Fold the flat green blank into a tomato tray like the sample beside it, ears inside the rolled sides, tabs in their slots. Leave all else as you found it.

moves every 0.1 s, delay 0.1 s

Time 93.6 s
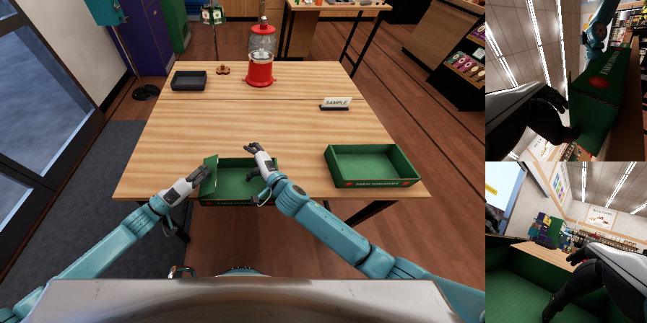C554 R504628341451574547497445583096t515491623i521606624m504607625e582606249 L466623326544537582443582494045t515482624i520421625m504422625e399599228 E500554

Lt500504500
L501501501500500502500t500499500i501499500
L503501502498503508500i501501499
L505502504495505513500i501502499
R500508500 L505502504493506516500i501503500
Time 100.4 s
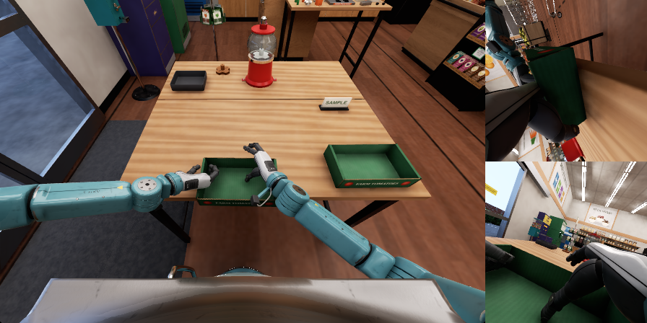C554 R504628341451574546497446584096t518490623i521606624m504607625e582606250 L465630337501546589401486509029t515475624i521431625m504431625e384567272 E500554

L499510500
hold
hold
hold
Rt492493496 L499505500t500501500i500499500m500499500
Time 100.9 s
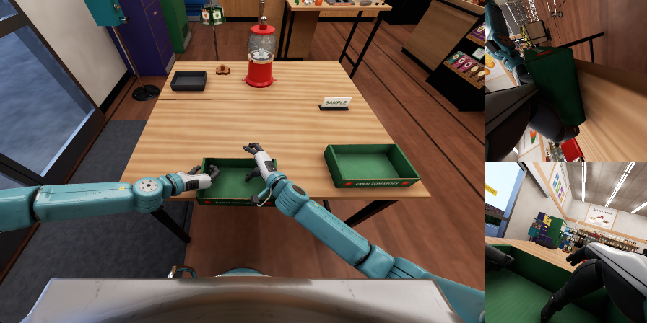C554 R504628341450573546498446584096t518491623i521606624m504607625e581606250 L465631337501547588401487509029t515475624i521431625m504431625e384568272 E500554

L499497499501500500500
L499488497498500500500t500503500i500497500m500497500
L500482495496500498500t500503500m500497500
L500482494495499497500i500498500
L500484494495497496500t500504500i500496500m500496500e495484502
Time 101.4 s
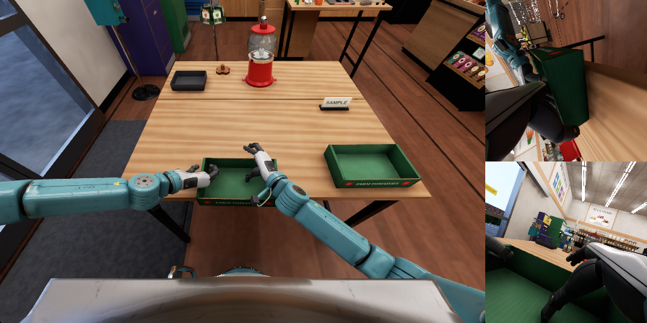C554 R504628341451574546497446584096t518491622i521606624m504607625e582606249 L465627335501551586401488509034t515478624i521429625m504429625e382563273 E500554

L501485494494497496500t500502500i500498500m500498500e496486502
R502508500 L501486494493497496500t500505500i500495500m500495500e495488500
R502507500 L500488494493497495500t500502500i500498500m500498500e496490499
R501504500 L499488496494496495500t500506500i500495500m500495500
R502501500 L498488498493496494500t500502500i500498500m500498500
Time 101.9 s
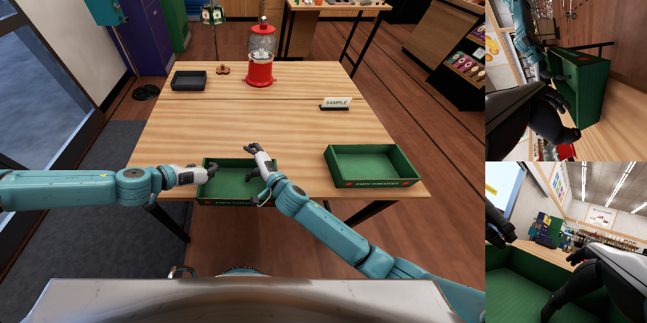C554 R504629341451574546498446584096t518491623i521606624m504607625e582606249 L465620332501560580400496505043t515482624i521424625m504424625e380556273 E500554

R502498501 L497488499492495491500t501506500i500495500m500495500
R502496502 L496488500491494488500t501502500i500498500m500498500
R500495502 L494489500491493487500t500505500i500495500m500495500
R499495503501500500500t500499501 L492489500491493486500t500502500i500498500m500498500
R498496504501501500500t504502503 L490490499491493486500t500505500i500495500m500495500
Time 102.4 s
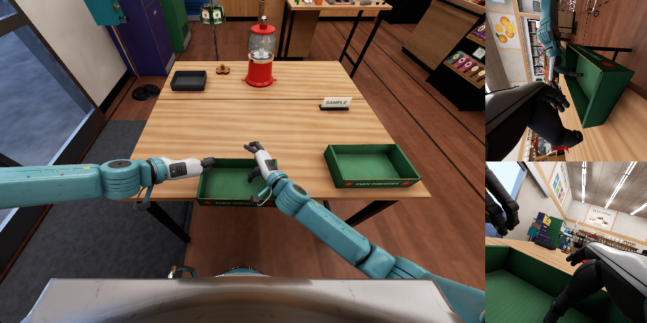C554 R504627342451573547497445583096t510484619i521606624m504607625e582606249 L463613330505571570401514493054t515488624i521419625m504418625e376553269 E500554

R497497506 L489490499491493487500t500502500i500498500m500498500
R495498508500502500500t504503502 L488491499491493487500t500505500i500495500m500495500
R494498510 L488490500491493486500t500503500i500498500m500498500
R493498512500502500500 L486491499491493486500t500505500i500495500m500495500
R492499513 L485492499491493487500t500503500i500498500m500498500
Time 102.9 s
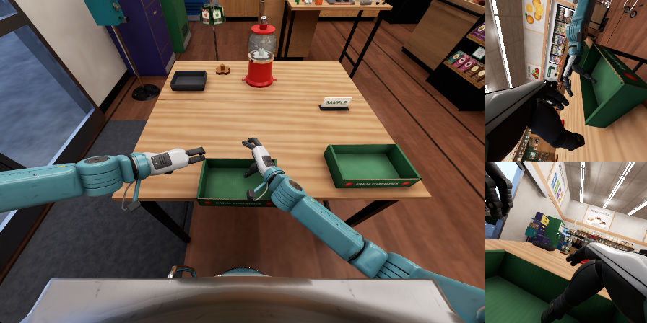C554 R502625345452573549499444583096t515487623i521606624m504607625e578606252 L458608329516579559410536476065t515493624i521413626m504413625e371552260 E500554

R491499514500502500500 L484492499491493487500t500504500i500496500m500496500
R491500514 L484492500491494487500
R494500512e493498511 L486493500493495488500t500505500i500495500m500495500
R498501509e498497509 L488494499494495490500t500503500i500497500m500497500
R501501509 L490495499495496491500t500505500i500496500m500496500
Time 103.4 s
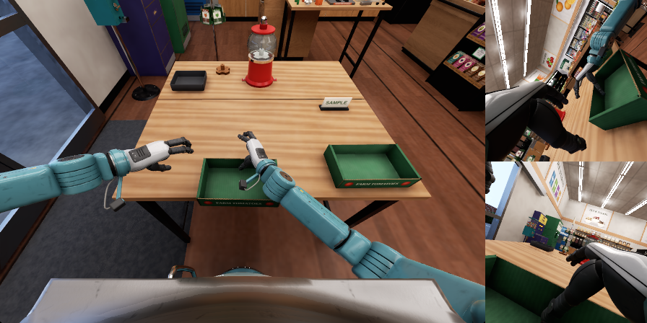C554 R498625352454573550501444583096t515488623i521606624m504607625e572606257 L450603328530582548424551460076t515498625i521408626m504408625e368550251 E500554

R501500510 L490494499495496492500t500503500m500497500
R500500511 L489495499495496492500t500504500i500496500m500495500
R500500512 L489495499495496492500m500497500
R501501513 L489495499494496491500t500504500i500496500m500495500
R501500514 L490494499494496491500m500497500
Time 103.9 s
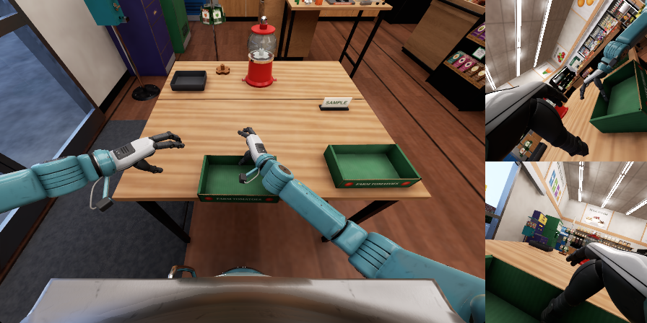C554 R498625358454573550501444583096t516488623i521606624m504607625e571604261 L445601327539582543436557449088t515505624i521402626m504401625e366550245 E500554

R500500516t499500500 L490495499495497491500t500504499i500496499m500496500
R500500517 L490495499495497492500
R500500518 L489495499495496492500t500504499i500496499m500495500
R501500517 L490495499495496492500
R500500511 L494497500497498495500m500498500
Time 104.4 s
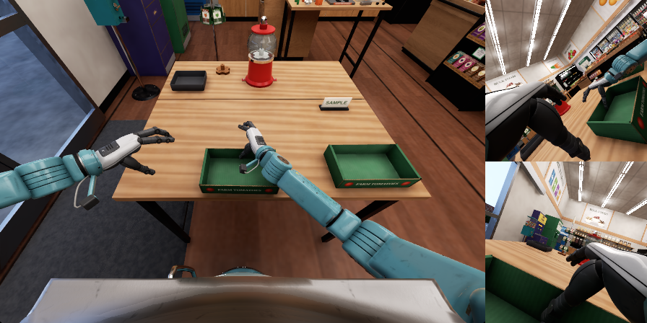C554 R498625366454573550501444583096t515487623i521606624m504607625e568601268 L440597327549579538449561439096t515510624i521396625m504396625e365547241 E500554

R500500504 L498499500499499498500
hold
hold
hold
hold
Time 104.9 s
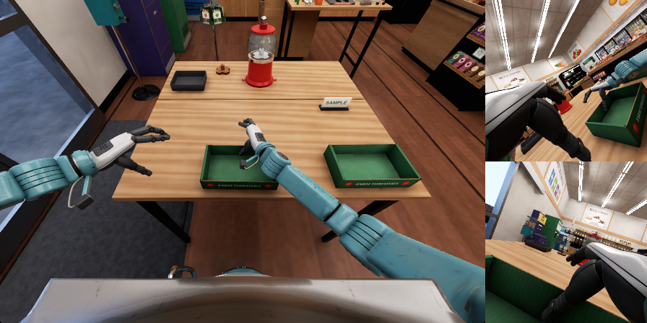C554 R498625369454573550501444583096t515487623i521606624m504607625e567600270 L438597326552577537454562436096t515512623i521394624m504394625e365547240 E500554

R500500499
L500501499
R500501499
hold
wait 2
R502493492
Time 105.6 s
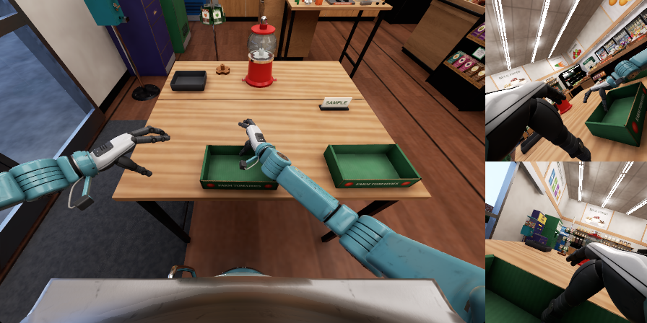C554 R498625369454573550501444583096t515487623i521606624m504607625e567601269 L438597326552577537454562436096t515512623i521394624m504394625e365547240 E500554

R504485484
R507479480e522500494
R509475481e524497496
R515470482e528494497
R521466482e532491497
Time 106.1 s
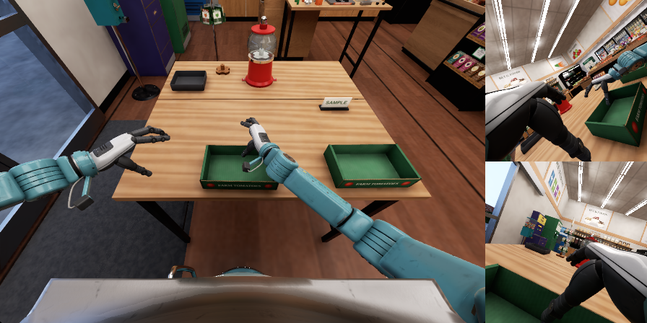C554 R501617361454573550501444583096t515487623i521606624m504607625e576601267 L438597326552577537454562436096t515512623i521394624m504394625e365547240 E500554

R525469481501499500500
R527476481501498500500
R529482480501497500500 L500500500
R530485479502495500500
R532487478503495500500
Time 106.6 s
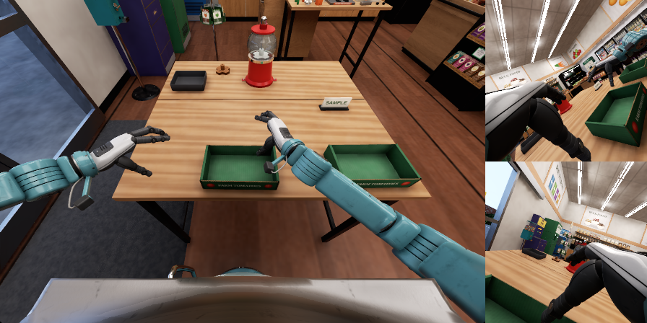C554 R513603352453573550500443582096t515487623i521606624m504607625e594595262 L438597326552577537454562436096t515512623i521394624m504394625e365547240 E500554

R533488478503495500500
R534490477502494501500
R536492476502494501500e540470472
R539493476503495500500e537468468
R540494475503495500500e532467464
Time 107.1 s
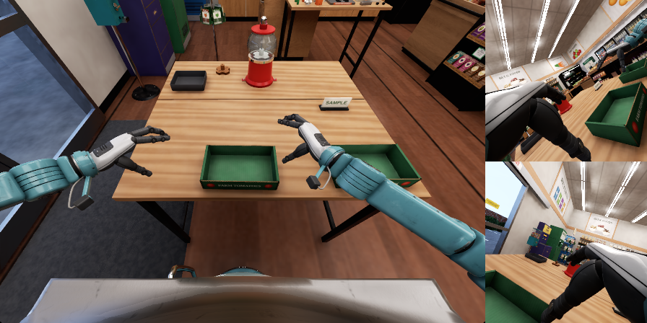C554 R530597340448570548492440579096t515487623i521606624m504607625e615584249 L438597326552577537454562436096t515512623i521394624m504394625e365547240 E500554

R541496474502495500500e527468460
R539498475502495500500e520471460
R525500484e510482475
R509501494501499500500
hold
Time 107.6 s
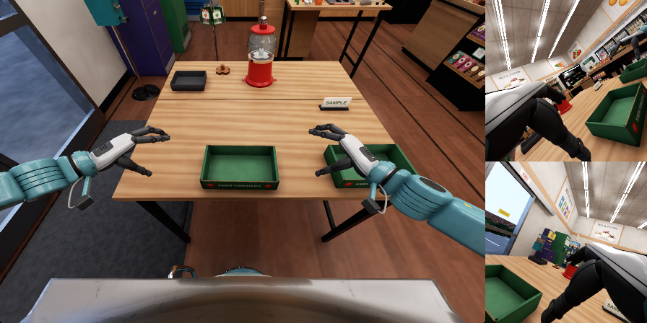C554 R551594326443568546485436575096t515487623i521606624m504607625e627568231 L438597326552577537454562436096t515512623i521394624m504394625e365547240 E500554

hold
hold
hold
R501500501
hold
hold
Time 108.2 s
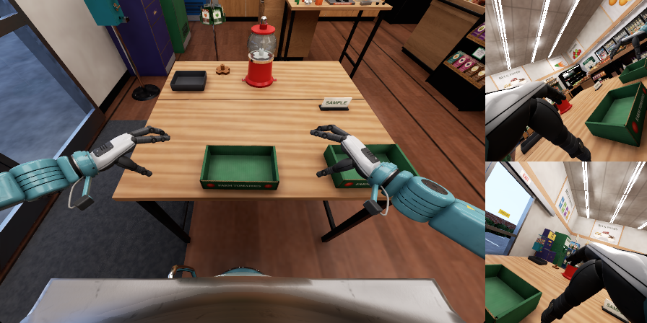C554 R552594326443568547485436575096t515487623i521606624m504607625e627569230 L438597326552577537454562436096t515512623i521394624m504394625e365547240 E500554

hold
hold
hold
hold
hold
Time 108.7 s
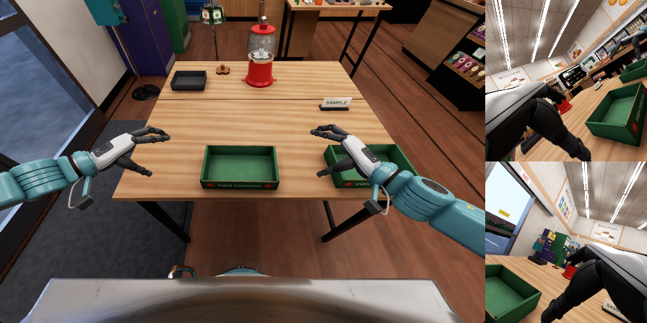C554 R552594326443568547485436575096t515487623i521606624m504607625e628569230 L438597326552577537454562436096t515512623i521394624m504394625e365547240 E500554

hold
hold
hold
hold
hold
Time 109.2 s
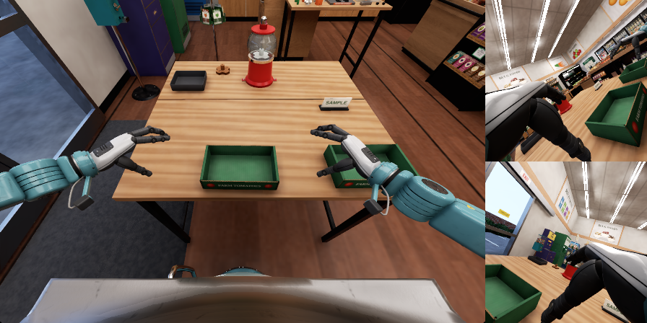C554 R552594326443568547485436575096t515487623i521606624m504607625e627569230 L438597326552577537454562436096t515512623i521394624m504394625e365547240 E500554

done
